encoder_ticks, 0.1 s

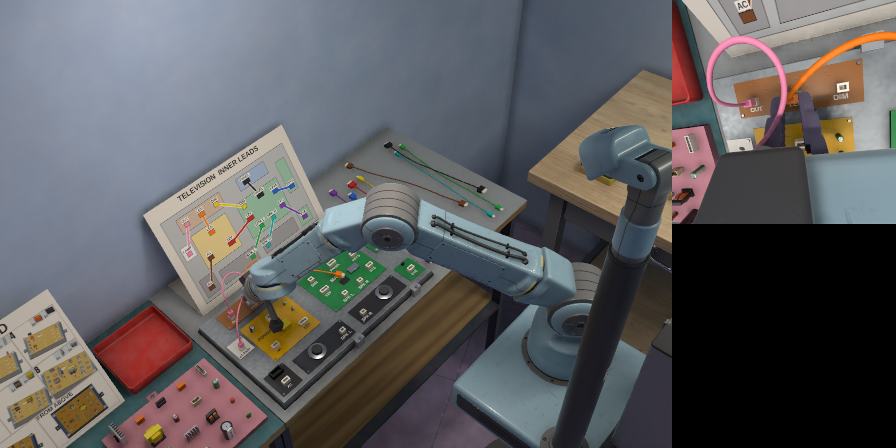R joints -38 54 -5 83 -62 23 81, 666 349 74, 60 2 -80, 1 -100 -1, 15. Torso joints 573. Base. Camera -267 877 1343, 53 -46 -71, -71 -70 -7
1617,2668,1994,2992,1341,2305,2964,15,573,0,0,2048

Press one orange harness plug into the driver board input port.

1605,2674,1975,2992,1333,2294,2987,0,573,0,0,2048
